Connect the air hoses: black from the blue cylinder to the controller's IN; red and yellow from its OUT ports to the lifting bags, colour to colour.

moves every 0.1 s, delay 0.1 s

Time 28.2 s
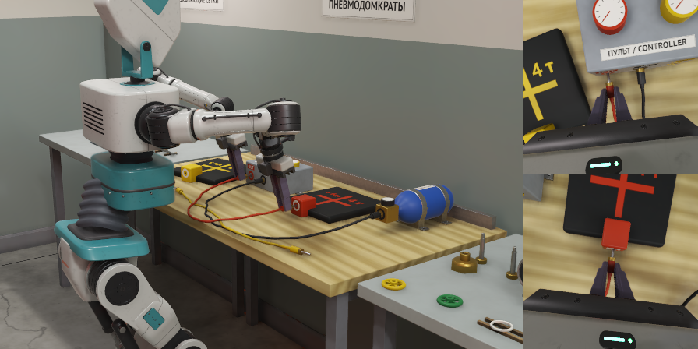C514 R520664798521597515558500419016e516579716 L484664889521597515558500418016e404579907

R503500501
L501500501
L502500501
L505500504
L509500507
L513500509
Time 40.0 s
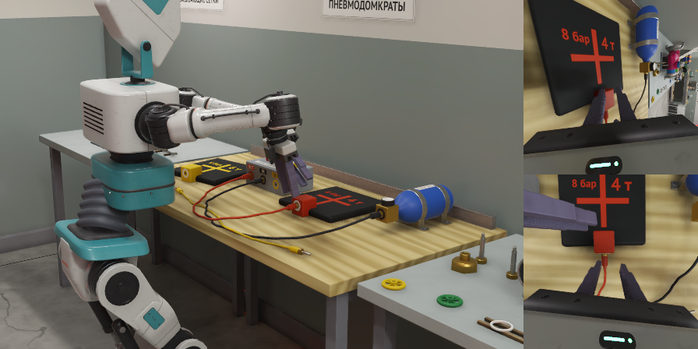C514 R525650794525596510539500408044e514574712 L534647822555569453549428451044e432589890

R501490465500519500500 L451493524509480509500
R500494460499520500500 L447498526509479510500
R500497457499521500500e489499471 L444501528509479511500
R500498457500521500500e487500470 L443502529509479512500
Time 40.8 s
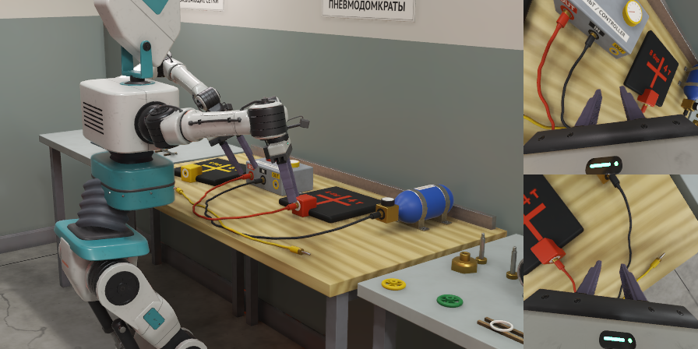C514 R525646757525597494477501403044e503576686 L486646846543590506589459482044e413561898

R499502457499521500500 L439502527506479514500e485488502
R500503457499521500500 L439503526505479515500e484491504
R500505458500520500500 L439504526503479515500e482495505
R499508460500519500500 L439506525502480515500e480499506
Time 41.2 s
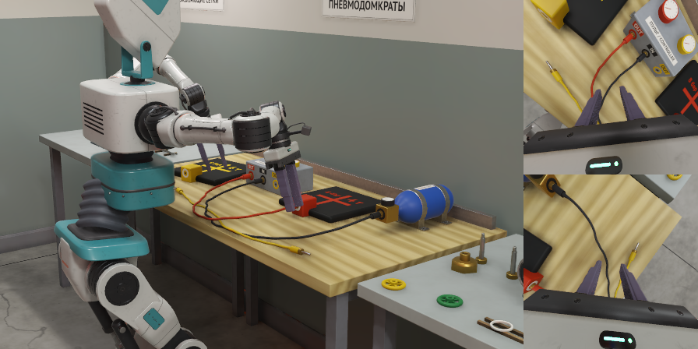C514 R525648738522597487447501415044e493582674 L459647858520596522597478510044e404557900

R499511465499518500500 L443509522501481515500
R499514471499515500500 L449514519501483514500
R500515477499512500500 L458518515500487511500
R500515484499508500500 L470519511500491508500
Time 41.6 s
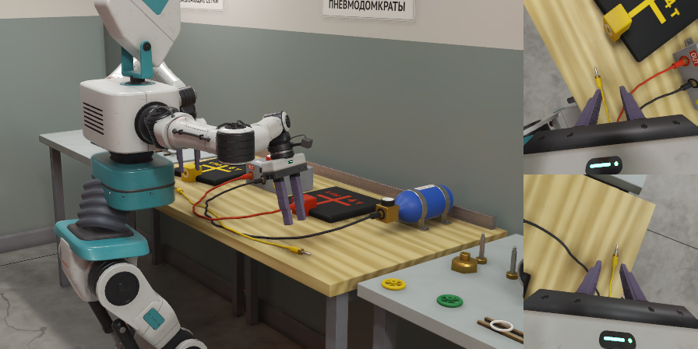C514 R525653725518597482429500430044e486586667 L437652866496597524594495534044e395560905

R500513491500504500500 L481517507500494506500
R500510495 L491512503500497503500
R500506498 L496507501
hold
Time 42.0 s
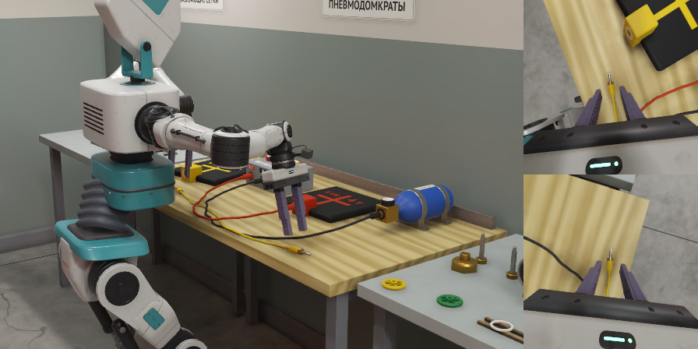C514 R525658722518597481426500433044e484587665 L432658868490597524592500539044e394564906

L500501500
hold
R500500500
R500502500500499500492 L500502500500500500492
R499506502500497500500 L501505500
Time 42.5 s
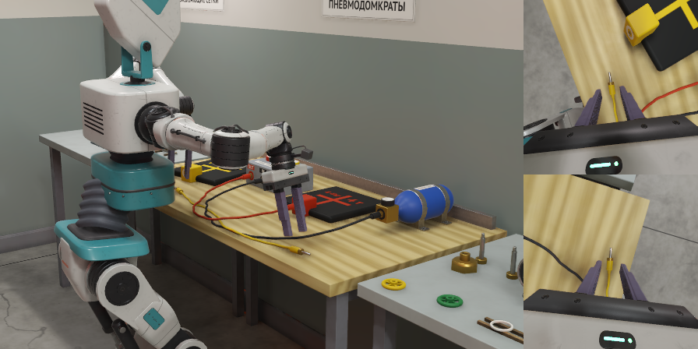C514 R525658722518597481427500432044e484587665 L432659868490597524592500539044e395564906

R498511503500495500500 L501511500
R498516504500493500500 L501517500
R498520504500492500500 L500520500500499500500e508515502
R499520503500493500500 L500520500e507518502
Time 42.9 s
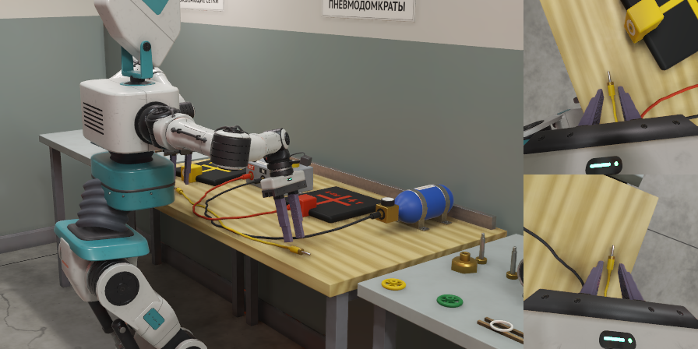C514 R524665724519597483434500425036e484588666 L432665868490597524592500540036e398569907

R499517502500496500500 L500516500500500500500e504514502
R499511500500498500500 L500510500
R500505500 L501505500
R500502500 L500503500
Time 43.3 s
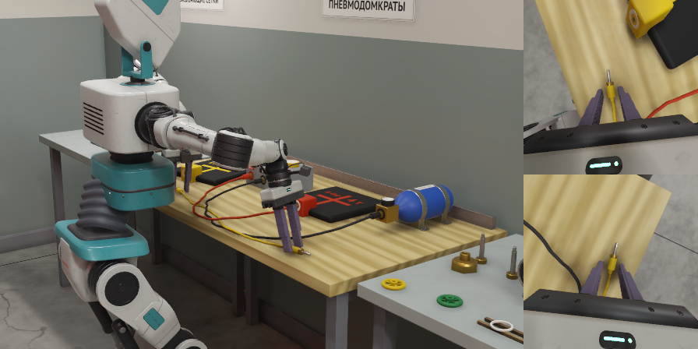C514 R523670724520597483437500422036e485588666 L432670868490597524592500540036e399573907

R500501500500500500464 L500501500500500500464
hold
hold
hold
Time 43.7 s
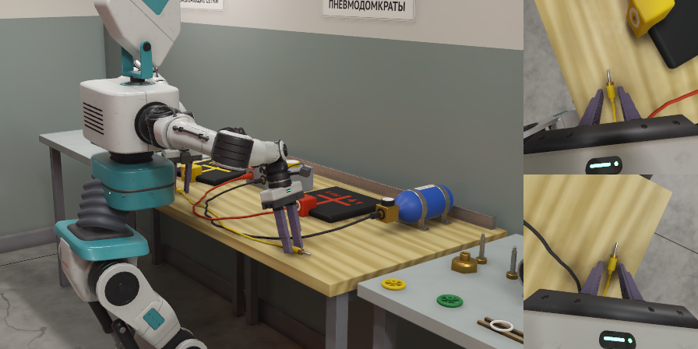C514 R523671724520597483437500422024e485588666 L432671868489597524592500540036e400573907

hold
hold
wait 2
R500498500 L500498500
R500495500 L500494500
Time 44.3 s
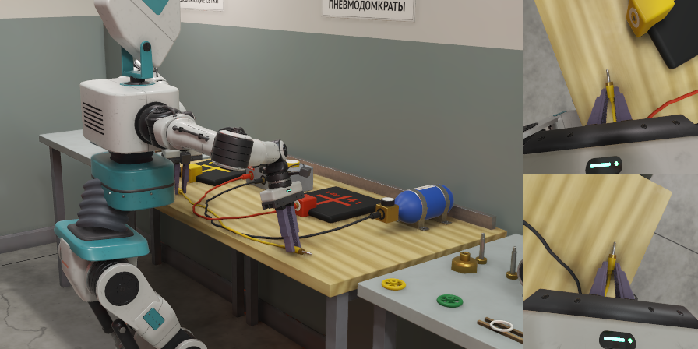C514 R523670724520597483437500422016e485588666 L432671868489597524592500540016e399573907

R500490501 L501488500500503500500
R500483503500498500500 L502481501500507500500
R499475507500494500500 L505475503500513500500
R498468511500491500500 L508471504500519500500
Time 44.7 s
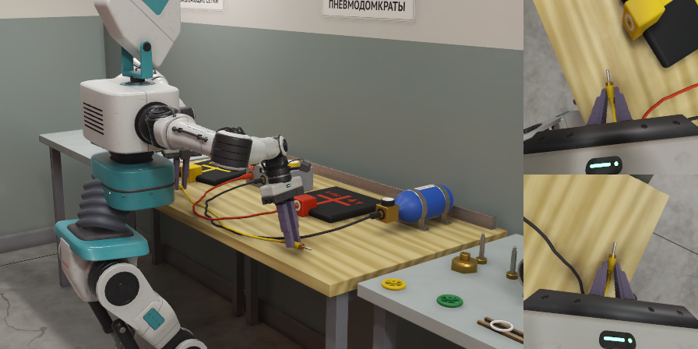C514 R523665725521597484439500421016e484588666 L433664869492597525595500533016e396569907

R498464517500488500500 L511470504500524501500
R497464524499484500500 L514470505500528501500e486485498
R497467530499483500500 L517472507500530500500e483488499
R496471535500483500500 L519475508500530500500e483493500
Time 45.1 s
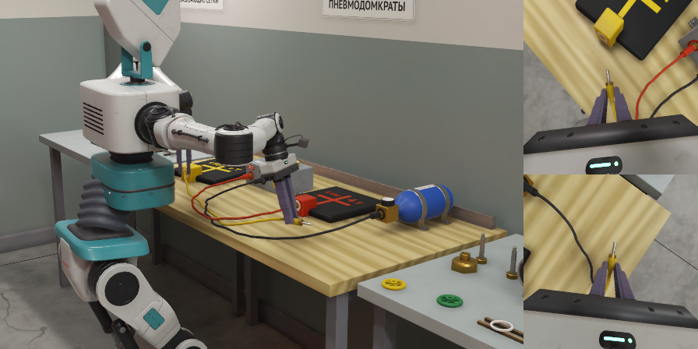C514 R522649734524596488457500410016e489584670 L439651871501597526600500494016e389563907

R495477536500484501500e521482521 L522478508500529500500e486496500
R495484535500487501500e520481523 L525480509500528500500e490498500
R496488532501490500500 L525483510500524500500e494499500
R496492526501493500500 L523487509501518500500e499498500
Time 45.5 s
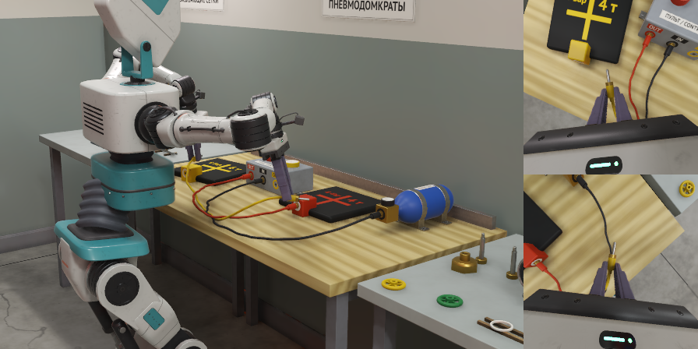C514 R520640749525596493478499403016e499576680 L449641874512597523588500453016e384562907

R497495518500496500500 L519491507501512499500e502498499
R498497512 L513494505
R499498507 L507497503500502500500
R500499502501500500500
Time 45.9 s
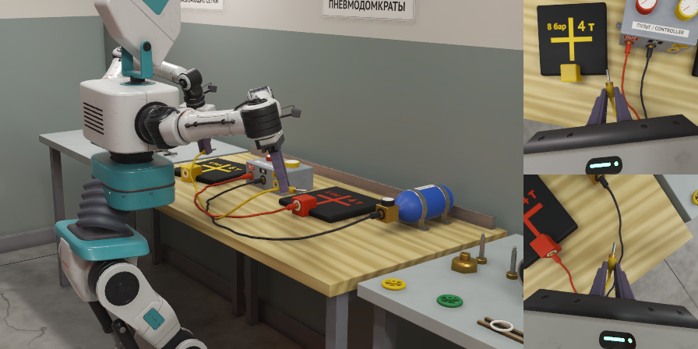C514 R519638757526596495483499401016e502573685 L456637877516596521580500441016e385561906

R500500500
hold
hold
hold
hold
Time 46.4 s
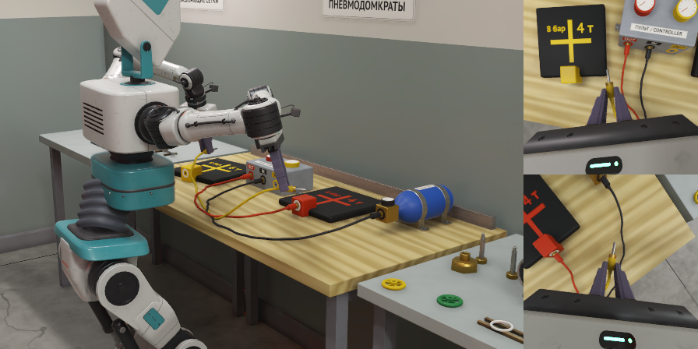C514 R519637757526596495483500401016e502574685 L456638877516596521580500440016e385561906

B500500506
B499500518
B498500531
R500499501 B497500543
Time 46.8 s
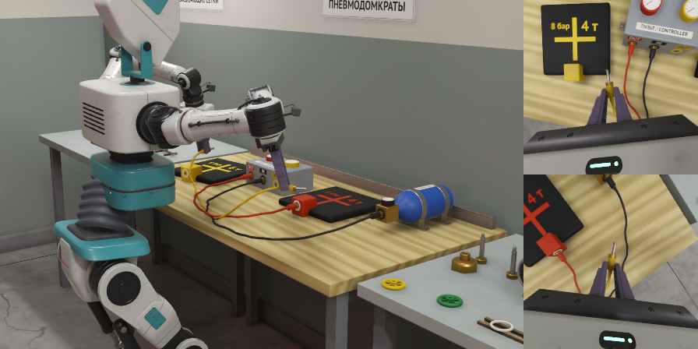C514 R519638763526596497488500401016e506574690 L450638880514596522583500444016e378561905

L499499501 B497500554
B497500562
R499500501 L499500500 B496500568
R499500501500499500500 B496500572
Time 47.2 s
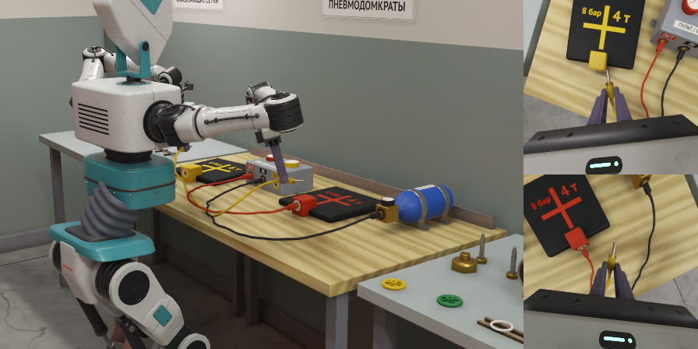C514 R518638785526596501506500400016e519573711 L429637887510597524592500461016e352561898

B496499574
B496499572
B496500568
B496500561
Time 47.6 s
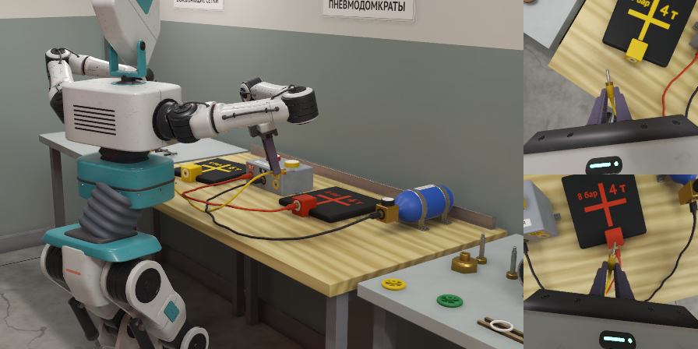C514 R512637810525596507529500404016e529573739 L402637890505596526598500482016e325561884

B497500552
R501500499 B498500542
B498500531
B499500518
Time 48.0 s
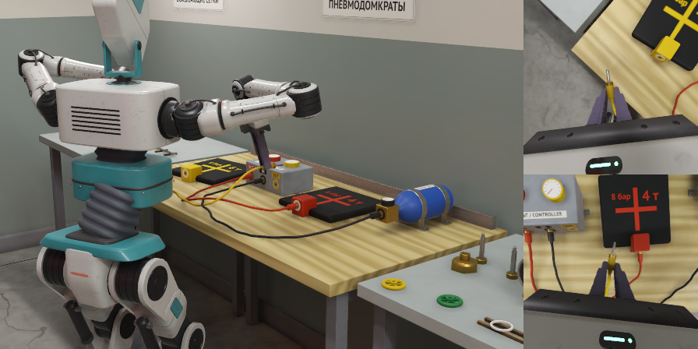C514 R505638825524596511542500409016e532574756 L385637888501597526600500496016e310561872

R500500499500501500500 L501500500
R501500499
hold
hold
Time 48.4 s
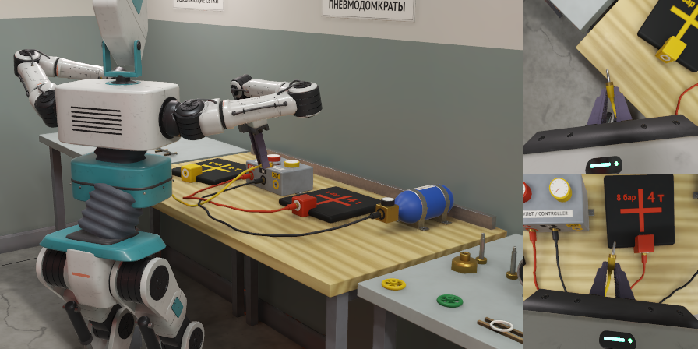C514 R505638825524596511542500409016e532574757 L384638888501597526600500497016e309561872

hold
hold
R499501503 L504501500
R497503507 L509502500500501500500
R495506513500499500500 L517506501500505500500
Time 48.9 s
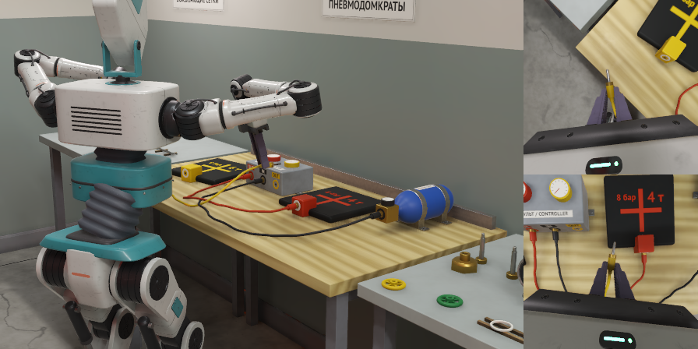C514 R504638826524596511542500409016e532573759 L385638888501597526600500497016e311561873

R493509519500498500500 L525510502500509500500
R493515526500496500500 L533515504500515500500
R493521530500494501500 L538519505500521499500
R495526531501493501500 L539524506500525499500
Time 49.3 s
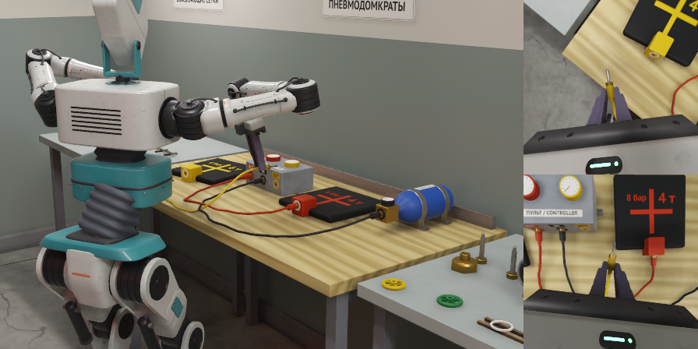C514 R501643836524597511546499411016e531573770 L397643890505597526598501479016e323562878

R498529530501493500500 L538528507500527499500e525512511
R501529527501493500500 L534530508500526499500
R502528522501494501500 L529529509500523499500
R503524516501496501500 L522526508500517499500
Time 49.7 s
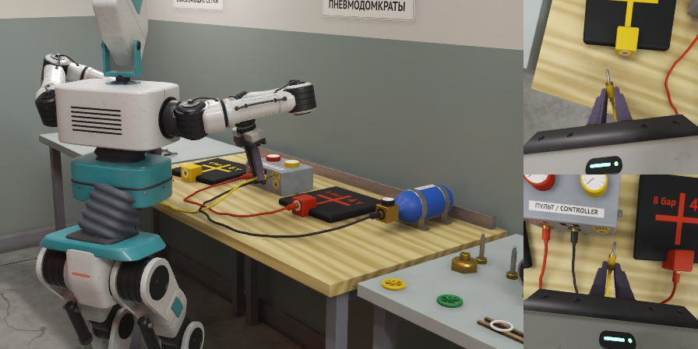C514 R501656848522597514555499416016e529578780 L413656893514597521582500443016e333569883

R503518512501497500500 L516521507500511500500
R502512508e497501508 L510514505500506500500
R502507505e498499505 L506507503
R501502502 L502503501
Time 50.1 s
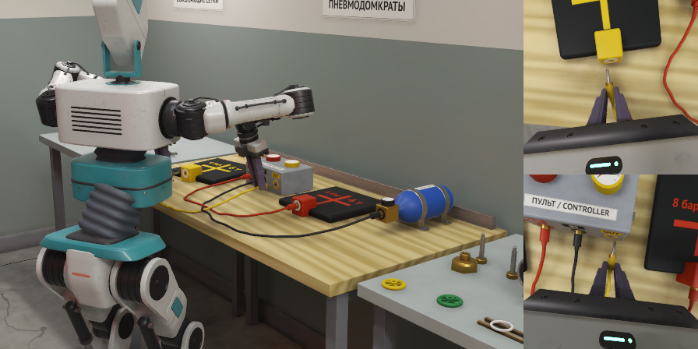C514 R502664853521597515558500419016e528579783 L420664895517597518573500432016e338573884

hold
hold
hold
R500500502 L502499499
R499500504 L505499499501501500500
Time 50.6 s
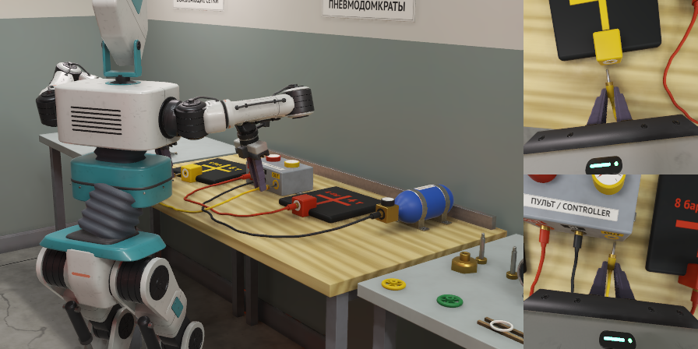C514 R502664853521597515558500419016e528579783 L420664896517597519573500432016e338573884

R501500507 L507500501
R504499508 L508500504
R507499508 L509500506
R509500508 L509500508500500499500
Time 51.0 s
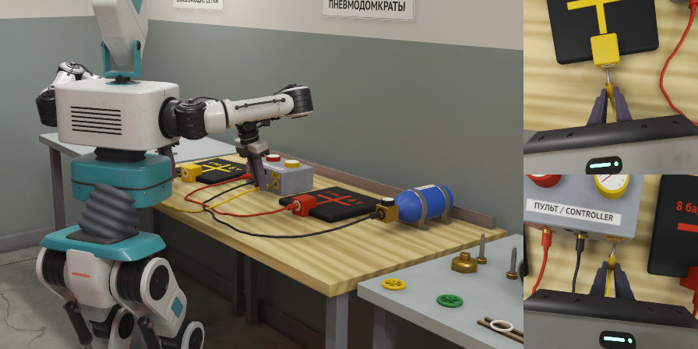C514 R503664856521597515558500419016e528579785 L423664896518597519573501431016e341573885

R510500506500501499500 L507500507
R507500504 L505499506
hold
L501499502
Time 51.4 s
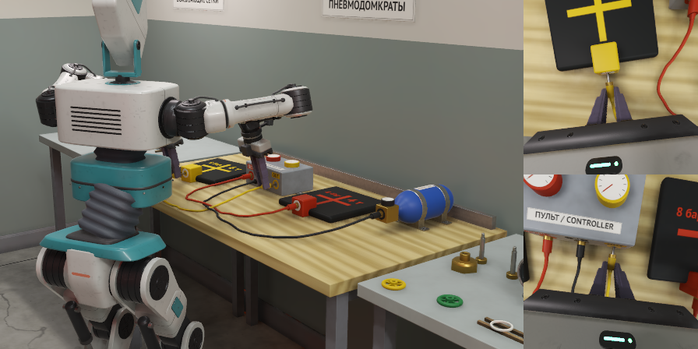C514 R505664858520597514558500418016e528580785 L426664899518597519572500431016e343574885

hold
hold
R508500505
R512499508
R514499510
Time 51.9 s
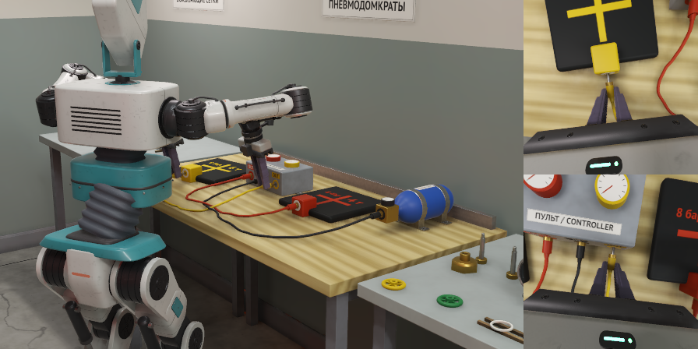C514 R506664859520597514558500418016e527580786 L426664899518597519572500431016e343574885

R515498511
R519498513
R522498516
R525498518
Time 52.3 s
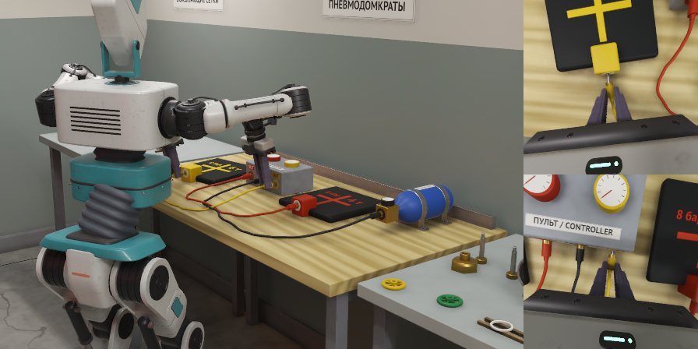C514 R507664859518598511558499419016e527580786 L426664899518597519572500431016e343574885

R525497518
hold
hold
R511498508
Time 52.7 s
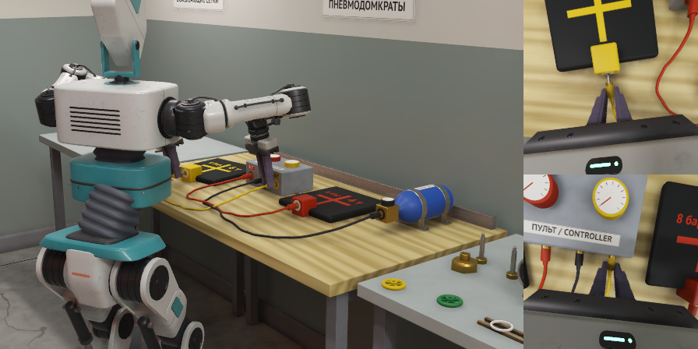C514 R509664861517598510558499419016e527580787 L426664899518597519572500431016e343574885

R502499502
R499498500
R498498499
hold
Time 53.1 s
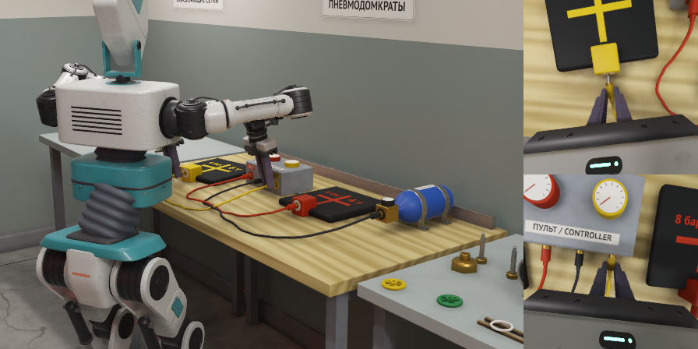C514 R509664861520597514558500418016e528580786 L426664899518597519572500431016e343574885

R498498499
hold
hold
R500499500500500500500
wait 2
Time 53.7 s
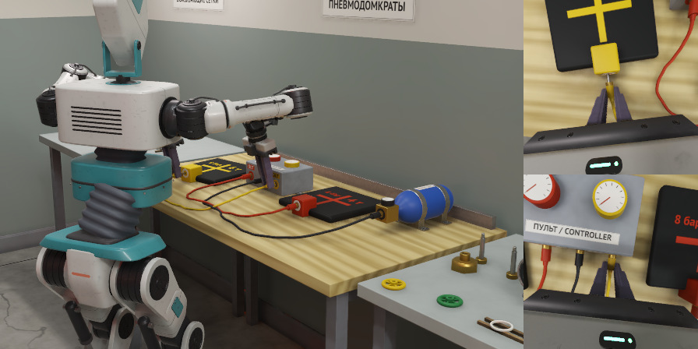C514 R509664861521597514558500418016e527580786 L426664899518597519572500431016e343574885

hold
R499500499500500500528
hold
hold
R500500500
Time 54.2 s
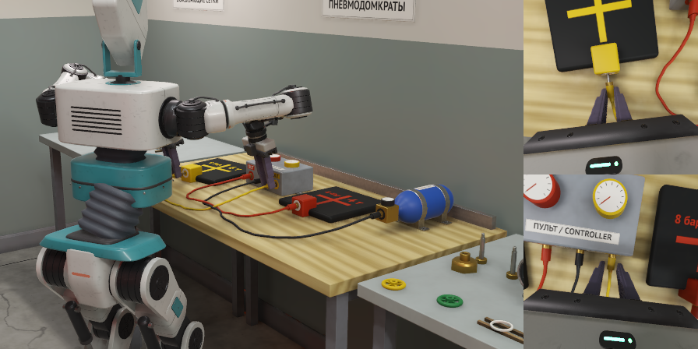C514 R508664860521597515558500418044e528580786 L426664899518597519572500431016e343574885

hold
hold
R499497500
R498491500501500500500
R496483502502499501500
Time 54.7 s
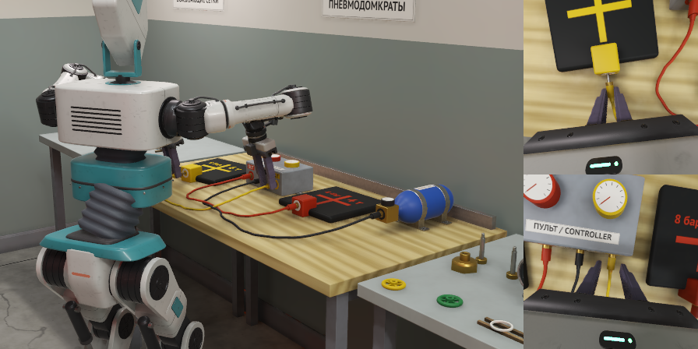C514 R508663861521597515558500418044e528580785 L426664899518597519572500431016e343574885

R492475507503497504500
R485469515505495508500
R476468525508493511500
R468472535509491514500
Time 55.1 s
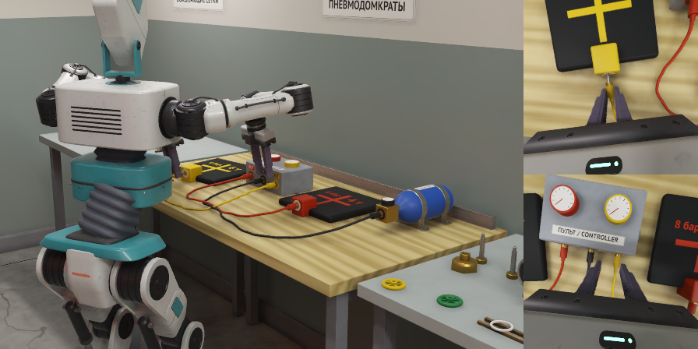C514 R503651865511597522562511422044e528577783 L426664899518597519572500431016e343574885

R460481542509490515500
R455490546510489516460e492506521
R453495548510489517460
R454497548509489517460
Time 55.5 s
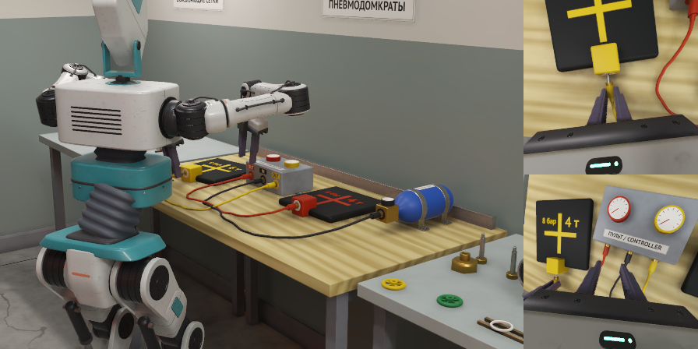C514 R485644884484592535568536436044e524580793 L426664899518597519572500431016e343574885

R454500547509488517500
R454504546509488518475
R456510544508488518500
R459516540507488516500
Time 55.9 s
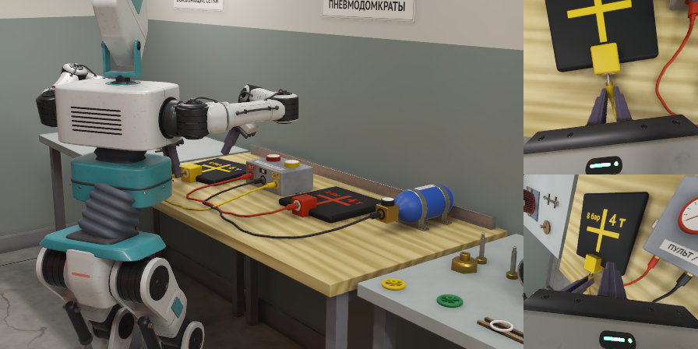C514 R465644905454579540565561454000e515592808 L426664899518597519572500431016e343574885

R465522535506490513500
R472526528504493510500
R480527519503496506500
R488524512502498503500
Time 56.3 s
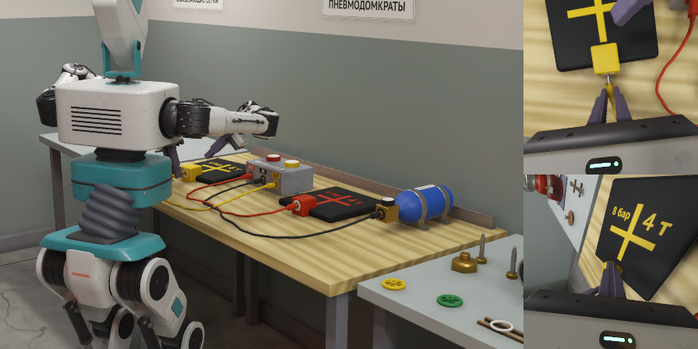C514 R450653919435566537557575467000e499605820 L426664899518597519572500431016e343574885

R494517506
R498512501
R502510495
R502510492 L501499501
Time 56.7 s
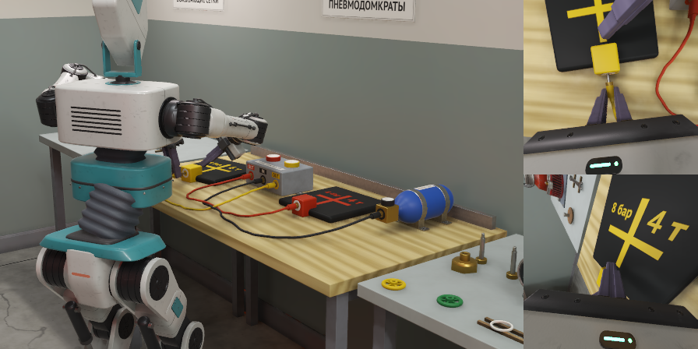C514 R448660921433564537556576469000e496608821 L426664899518597519572500431016e343574885

R496506493
R493501496 L502499502
R495499498 L506499506
R495499498 L509499510
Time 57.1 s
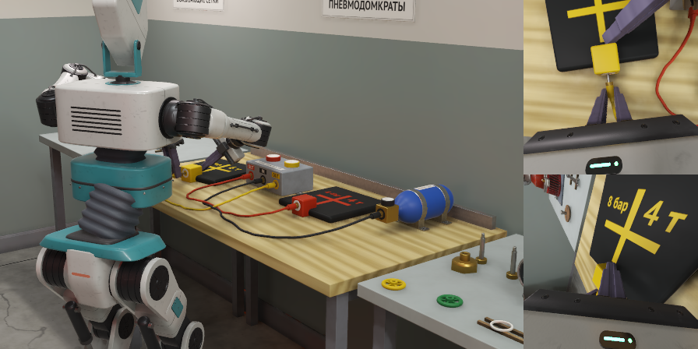C514 R447662919434565538557576468000e498609819 L426664899518597519573500431016e344574885

R491500497 L511498512
R488500495 L512497513
R487500495 L515497516
R485500492 L518496519
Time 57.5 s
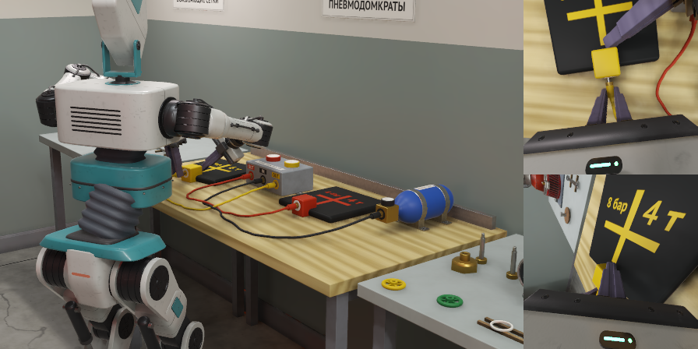C514 R448662919436565540557576468000e500609818 L428664901515597517573500431016e347575885

R481500485 L520495521
R478500480 L520495521
hold
R477500480 L514494516
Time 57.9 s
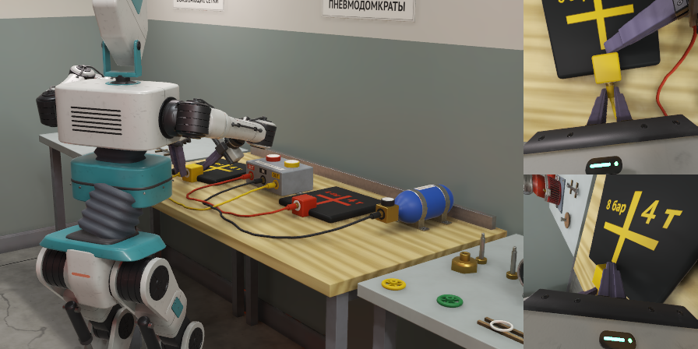C514 R448662919439565544556576467000e503609815 L430664903514598515573500431016e350576885

hold
hold
R486500490 L507496508
R494500499 L501498502
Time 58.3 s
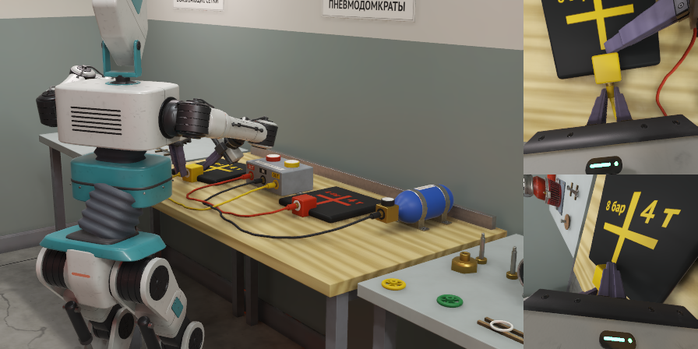C514 R448662919439565544556576466000e502609816 L430664903514598515572500431016e349576885

R498500502 L499498499
R501500503 L499498498
R502499502
L498498498
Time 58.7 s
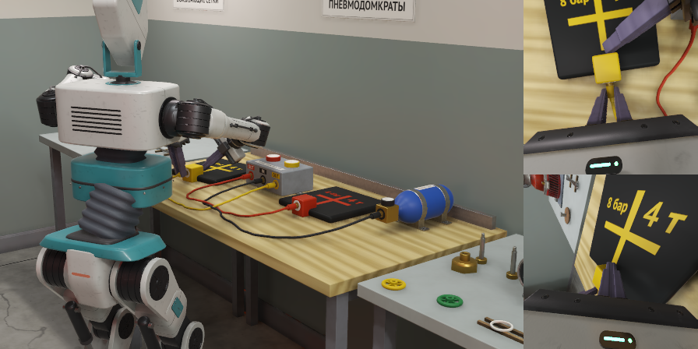C514 R449663920434565538556576468000e496609820 L430665903517597518573500431016e347576885

hold
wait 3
R500499500
hold
hold
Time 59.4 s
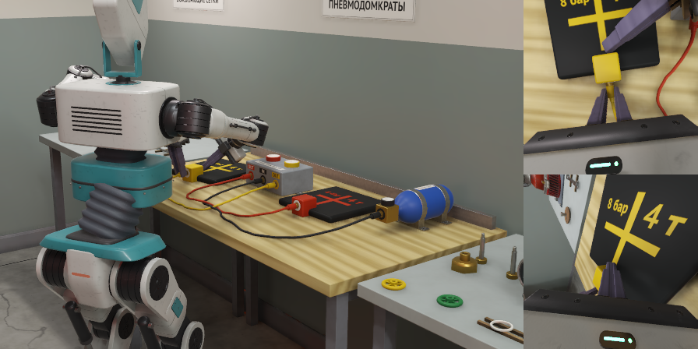C514 R449662921433565537556576468000e495609821 L430665903518597518573500431016e347576885

hold
L500499499500500500500
hold
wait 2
L500500500
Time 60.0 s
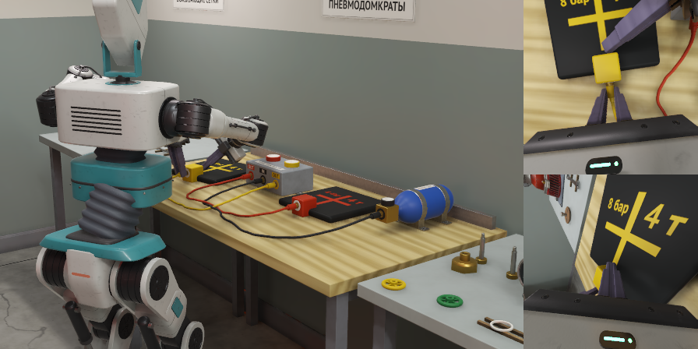C514 R448662920433565537557576469000e495609821 L430665903518597518573500431016e347576885

hold
hold
hold
L500500500500500500528
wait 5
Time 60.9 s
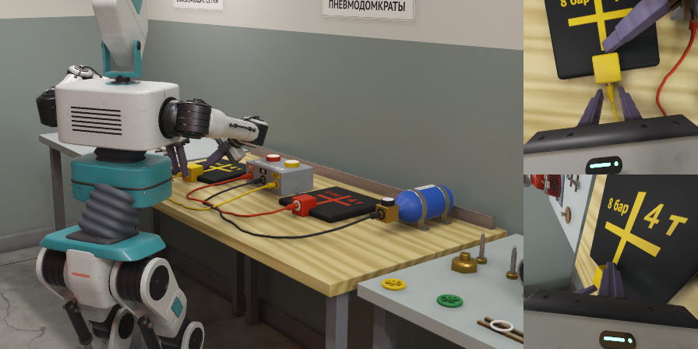C514 R448662920433565537557576469000e495609821 L431665903518597518573500431044e347576885

R500498500 L500499500500500500526
R501494499 L498494499
R502487498499500498500 L497486497501500500500
R504477493497500494500 L495475496
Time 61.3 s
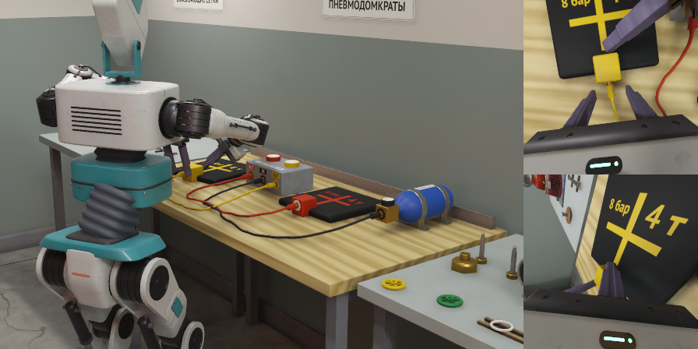C514 R449659920434566537557575468000e497607820 L430662903518597519573500431070e346574885

R506467487494500490540 L492465494
R510458479491500485540 L486456491
R513453474490500482540 L482451488
R514456472490500483540 L481454487
